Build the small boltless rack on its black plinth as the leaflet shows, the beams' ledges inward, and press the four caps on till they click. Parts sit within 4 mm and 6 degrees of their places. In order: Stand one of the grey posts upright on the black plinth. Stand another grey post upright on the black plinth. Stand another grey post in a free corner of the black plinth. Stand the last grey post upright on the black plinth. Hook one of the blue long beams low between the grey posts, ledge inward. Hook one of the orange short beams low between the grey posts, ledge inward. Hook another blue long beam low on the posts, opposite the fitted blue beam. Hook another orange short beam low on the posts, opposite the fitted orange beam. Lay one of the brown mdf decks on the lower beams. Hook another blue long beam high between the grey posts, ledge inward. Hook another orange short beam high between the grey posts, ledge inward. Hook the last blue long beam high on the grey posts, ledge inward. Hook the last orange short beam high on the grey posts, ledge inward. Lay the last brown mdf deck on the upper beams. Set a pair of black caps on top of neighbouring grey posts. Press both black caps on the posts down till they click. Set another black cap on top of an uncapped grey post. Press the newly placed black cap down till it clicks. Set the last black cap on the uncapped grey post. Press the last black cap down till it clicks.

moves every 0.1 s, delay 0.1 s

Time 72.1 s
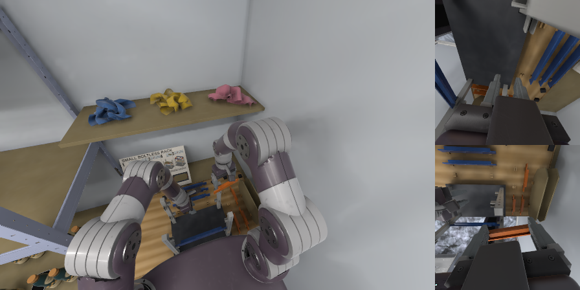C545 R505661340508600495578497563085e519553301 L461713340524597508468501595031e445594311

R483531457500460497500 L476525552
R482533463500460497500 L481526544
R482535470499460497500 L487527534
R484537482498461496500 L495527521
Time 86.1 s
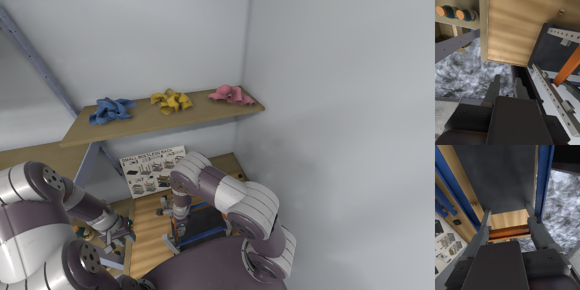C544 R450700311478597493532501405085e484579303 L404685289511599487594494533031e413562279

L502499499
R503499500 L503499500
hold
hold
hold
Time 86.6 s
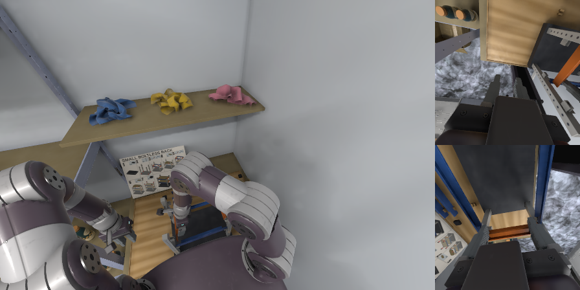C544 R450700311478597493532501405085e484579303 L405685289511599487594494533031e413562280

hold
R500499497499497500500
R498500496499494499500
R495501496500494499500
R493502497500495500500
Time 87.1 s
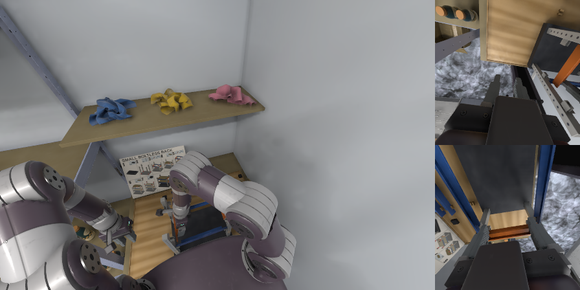C544 R449700310480597491538500407085e481579303 L405685290511599487594494533031e413562280

R494501499500496501500
R496500501
R498499502
R499499501500502500500
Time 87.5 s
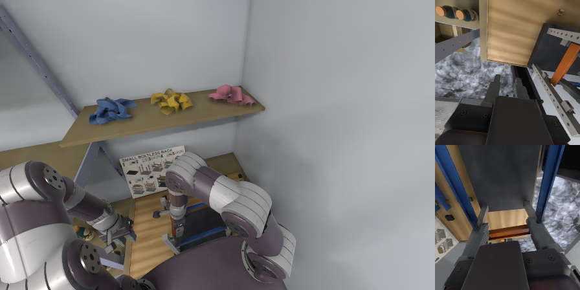C544 R447701310480597490542500409085e480580304 L405685289511599487594494533031e413562280

R498500499500505500500
R497500497500507500500
R498500497500507500500
R499500497500505500500
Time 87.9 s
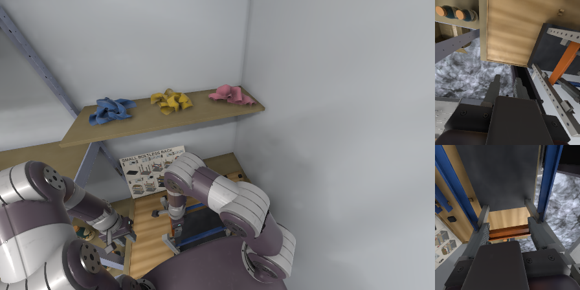C544 R445701310479597491536499407085e479581303 L405685289511599487594494533031e413562280

R500502498
R501503499
R502505499
R502506499
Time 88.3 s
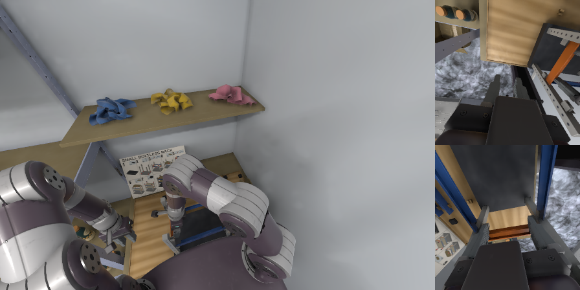C544 R445702309479597492532499405085e479581302 L405685290511599487594494533031e413562280

R502504499
R502502499
R501500499
hold
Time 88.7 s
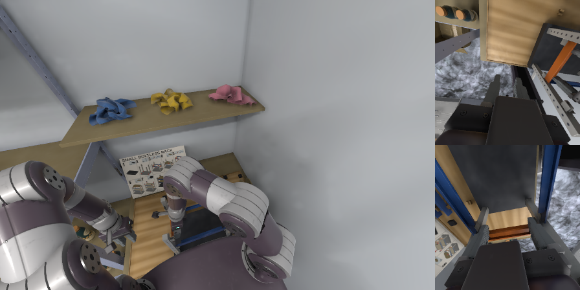C544 R445705309479597492532499405085e479584302 L405685289511599487594494533031e413562280

hold
hold
R502503499
R502507499
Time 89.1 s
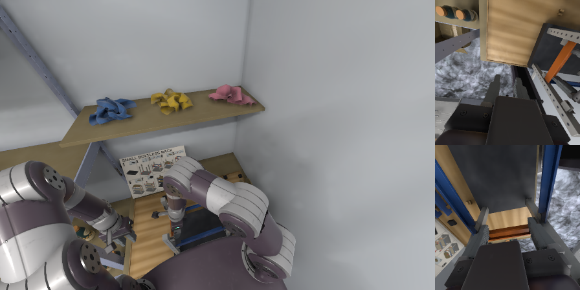C544 R445705309479597492532499405085e478584302 L405685289511599487594494533031e413562280

R501507500
R501505500500500500510
R501502500500500501506
hold
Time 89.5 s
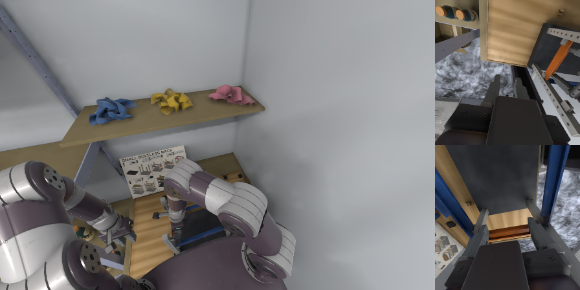C544 R445708309479597492532500405085e478587303 L405685290511599487594494533031e413562280

R502500499500500500500
hold
hold
hold
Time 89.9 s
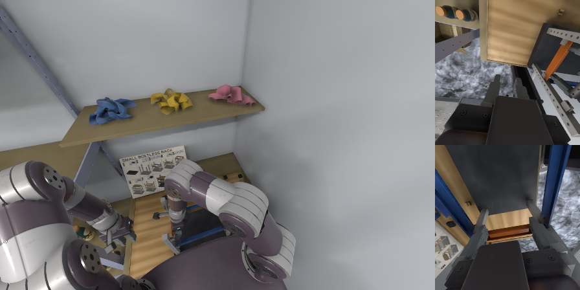C544 R445708309479597492532500405091e478587303 L405685290511599487594494533031e413562280

hold
R503497499
R507488501
R512478504500500500490
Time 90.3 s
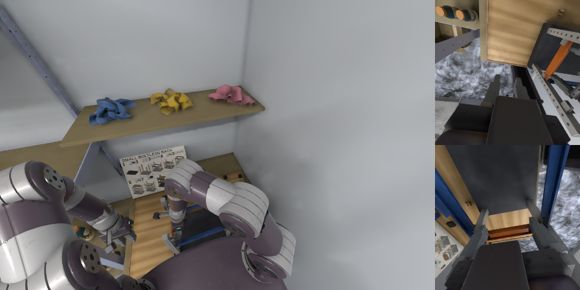C544 R446706309479597492532500405091e479585303 L405685289511599487594494533031e413562280

R518473514503496499500
R524475524505492498488
R527480537507486497500
R528487547507482496488
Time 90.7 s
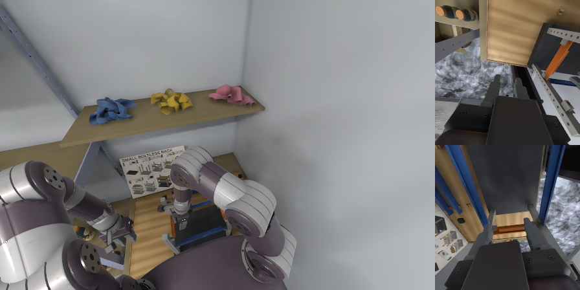C544 R454695320481598496543505410069e485574308 L405685290511599487594494533031e413562280

R529492553507479495500
R529496555506478495489
R529498555505478495500
R530500555504478496490
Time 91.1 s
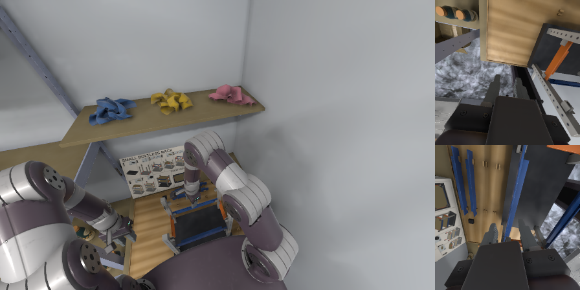C545 R464693340487599499566508425046e490573318 L405685289511599487594494533031e413562279

R531501554503478496500
R532501553502477497492
R534502552502477497500
R537503550502477497500
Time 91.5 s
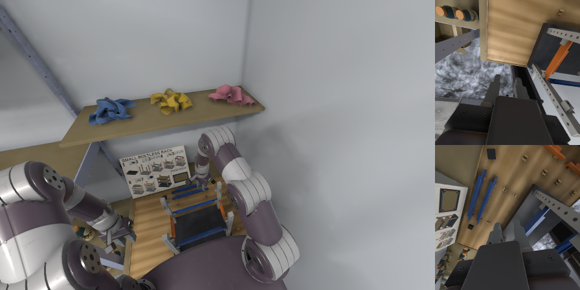C544 R478694365492600499589507455028e501579332 L405685289511599487594494533031e413561279

R541503545502476497500
R545503540503474498500
R550505530502473498500
R554506519502473497500
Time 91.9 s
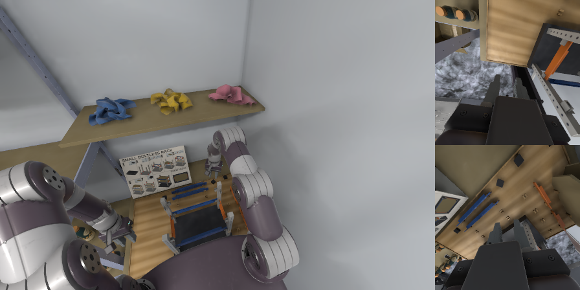C545 R496696382495600499599504490028e513585340 L405685289511599487594494533031e413561279

R557506510502473497500
R556506504502474498500
R546505501501478498500 L501499499
R533504499501484498500
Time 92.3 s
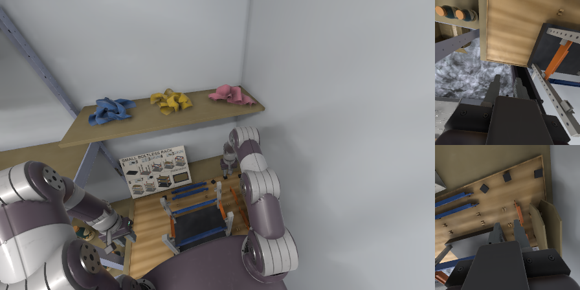C545 R517698386498600500597502526028e525586343 L405684289511599487594494533031e413561279

R517502499
R506500499
R501499499500499499500
hold
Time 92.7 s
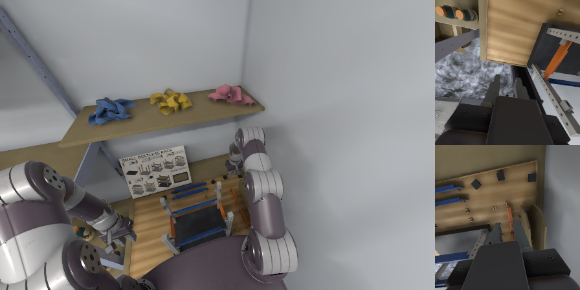C545 R522699386500600500594500533028e527587344 L405684289511599487594494533031e413561279

R500499499500500500500
hold
hold
B493498500
B481495500
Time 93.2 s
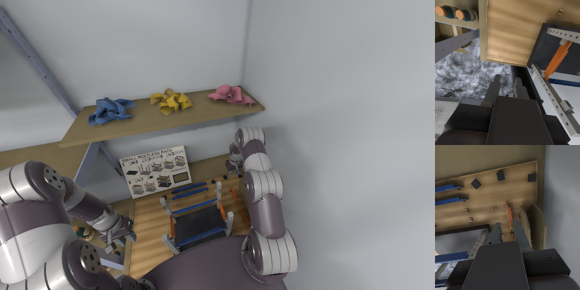C545 R522699386500600500594500533028e528587343 L405685289511599487594494533031e413561278

B468493499
B456490499
B447488499
B441487499
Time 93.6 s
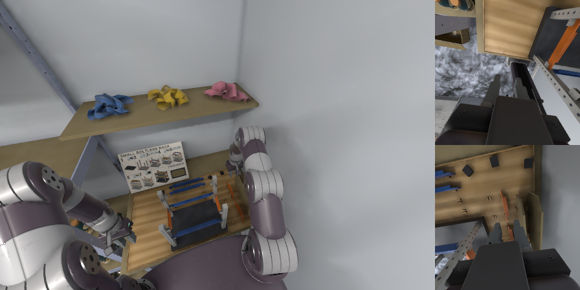C545 R523699384500600500594500533028e528586342 L406684288511599487594494533031e414561277

B439486498
B440486499
B445488499
B452490499
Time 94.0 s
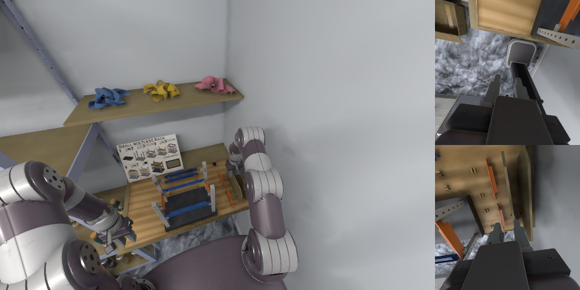C544 R522699387500600500594500533028e526587345 L404684290511599488594494533031e412562280

B462491499
B475494500
B488497500
hold
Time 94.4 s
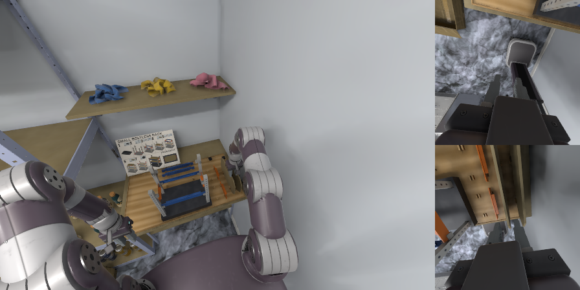C544 R521698387499600501594500533028e525587346 L404684290511599488594494533031e411562282

hold
hold
hold
L502498495
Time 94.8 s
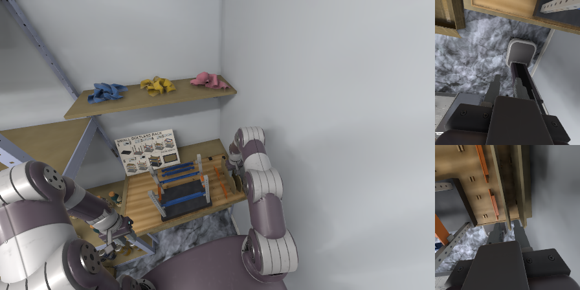C545 R522699385500600500594500533028e528587343 L405685289511599487594494533031e414561278

hold
hold
hold
hold
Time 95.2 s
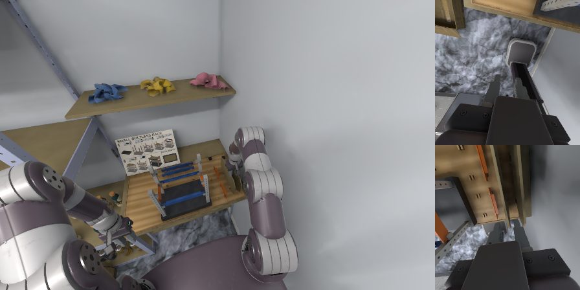C544 R522699386500600500594500533028e527587344 L405684289511599488594494533031e412561280

R500508499500500500496
R500515497
R501518496
R501517497
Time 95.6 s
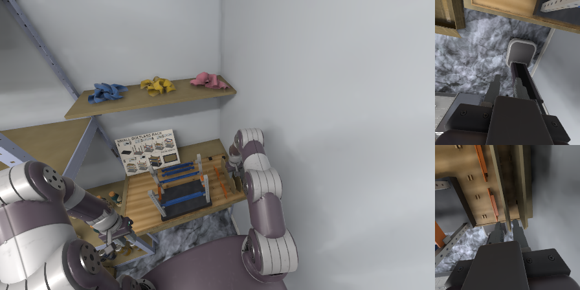C545 R522704385500600500594500533024e527591345 L405684289511599487594494533031e413561279

R501516499
R500514499
R500508499
R500502499
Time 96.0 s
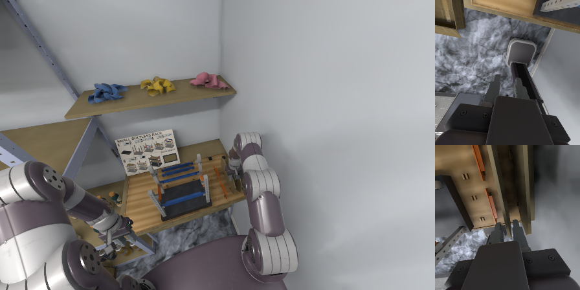C545 R522710385500600500594500533024e527596346 L405684289511599487594494533031e413561279

hold
R500499499501500500476
hold
hold
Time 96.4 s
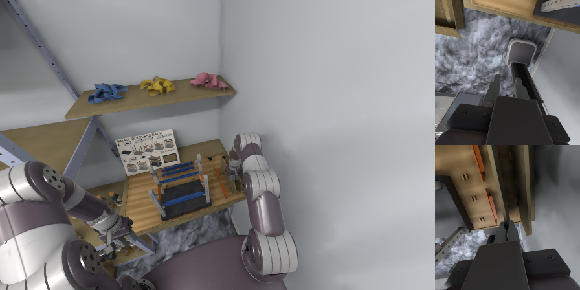C545 R522711385500600501594500533005e527596347 L405684289511599487594494533031e413561279

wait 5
R500499499
R499499499
hold
hold
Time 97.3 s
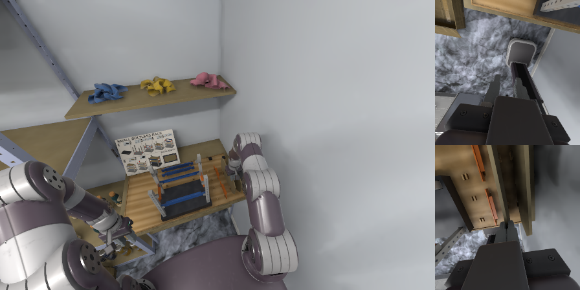C545 R522711385500600501594500533005e526596347 L405684289511599487594494533031e413561279

R500499499500500500500
R500497499
R500485499
R500471499
R500459499
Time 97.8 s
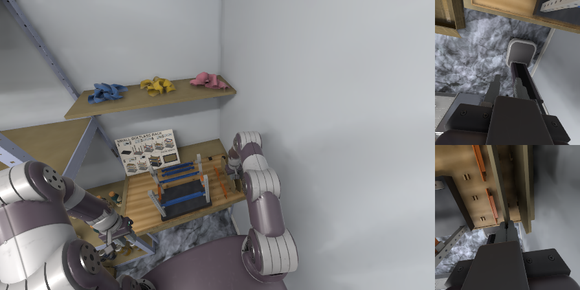C545 R522705385500600501594500533005e526591345 L405684289511599487594494533031e413561279

R501453498
R501451498502500501500
R501454499505500501500
R501461499512500501500
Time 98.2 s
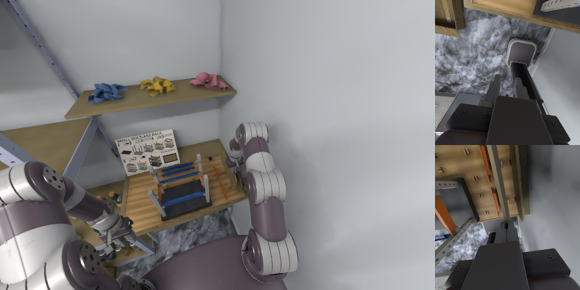C545 R522685385499600504594499533005e528575338 L405684289511599487594494533031e413561279

R502468498518500502500
R502473496522500503500
R502475496522500502500
R502479497518500501500
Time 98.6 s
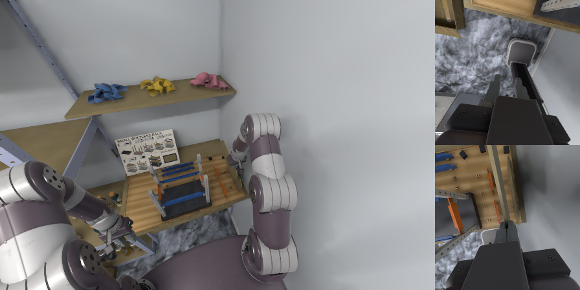C545 R523674384496594534595492532005e529562326 L405684289511599487594494533031e413561279

R502484498513500501500
R502488499511500501500
R502488499511500501500
R500485496512497499500
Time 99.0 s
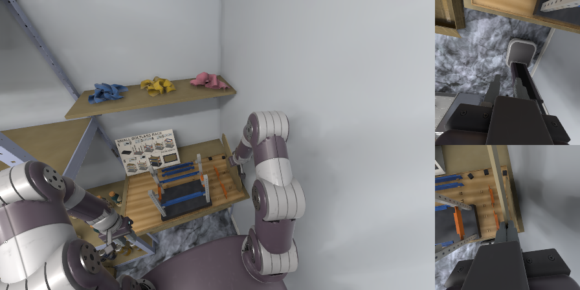C545 R523668384495586551595488530005e530558321 L405684289511599487594494533031e413562279

R498482493513493497500
R495480492514490495500
R487479490516486493500
R479478489517482490500
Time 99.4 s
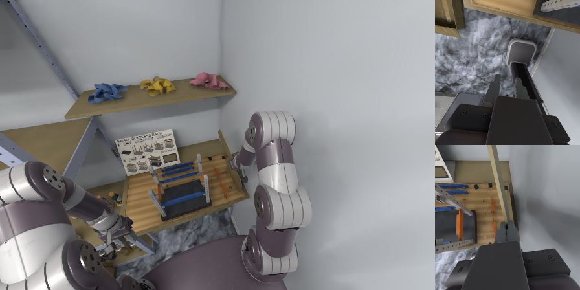C544 R520660381492573567588474539005e529554315 L405684289511599487594494533031e413561279

R473480487517480488500
R469481487517479488500
R467482486518480487500
R467482485518481487500
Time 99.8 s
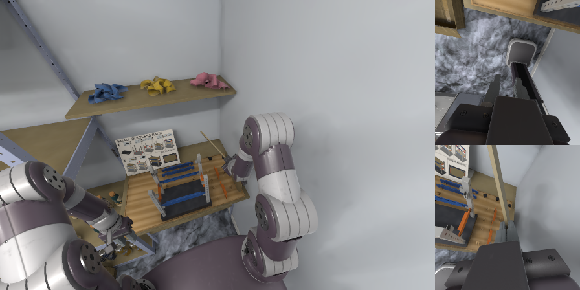C544 R510653377483559579570451552005e526553311 L405684289511599487594494533031e413562279

R467483485519483486500
R466485485521484484500
R465488484522487483500
R464490484522489483500
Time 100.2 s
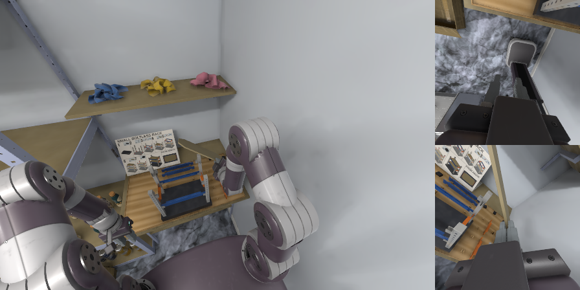C544 R493646369473537589539420545005e514557308 L405684289511599487594494533031e413561280

R463495484522490483500
R461502483521492483500
R459512482520494484500
R460520481519495485500
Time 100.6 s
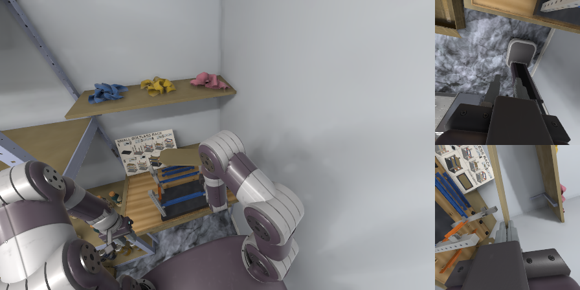C544 R477647362470516594512403520005e495570307 L405684289511599487594494533031e413561280

R467521483515496489500
R477518487510497493500
R489510493505498496500
R498503497
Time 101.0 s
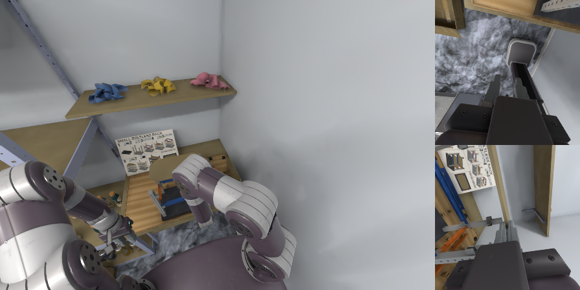C544 R466655357467504594498400504005e483584304 L405685289511599487594494533031e414561280

hold
hold
hold
hold
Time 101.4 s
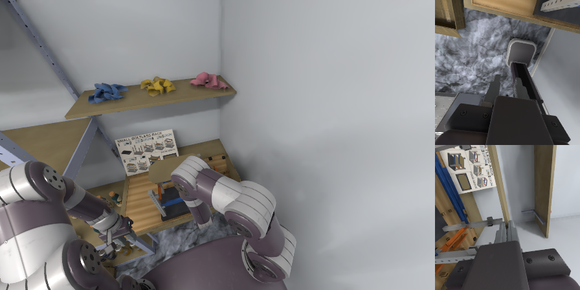C544 R466655357467505594498400504005e482584304 L405684289511599487594494533031e413561280

hold
R502498499501500502500
Re522500488
Re522499487
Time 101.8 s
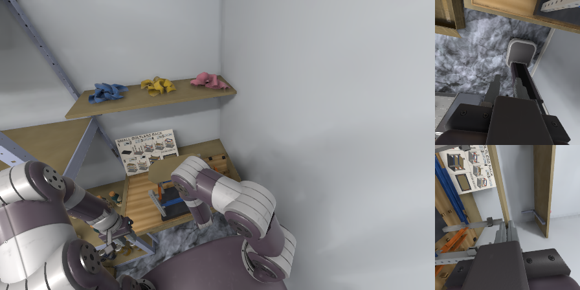C544 R466655357467504594499400504005e483585304 L405685289511599487594494533031e413561280

Re521498486
Re521498486
Re521498486
Re521498486
Re521498486
Re521498486
R502499500
Re522498487
Re522498487
Re522498486
Re522498486
Re522498486
Re522498486
Re522498486
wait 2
R503509499501498501500
